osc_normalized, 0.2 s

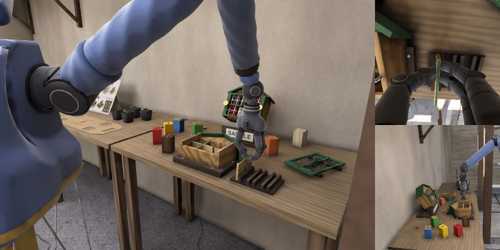R 284 -810 81, 0 0 -100, -53 -85 0, 2, tips 0 -12 176, 15 13 178, -15 13 178. Base. Camera -648 -688 480, 95 12 -28, 13 -99 -1

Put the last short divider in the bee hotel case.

[0.003, -0.004, 0.092, 0.000, 0.000, 0.000, 1.00, 0.000, -0.006, 0.002, 0.000, 0.000, 0.000, 0.000, -0.009, 0.001, 0.000, 0.000, 0.000]
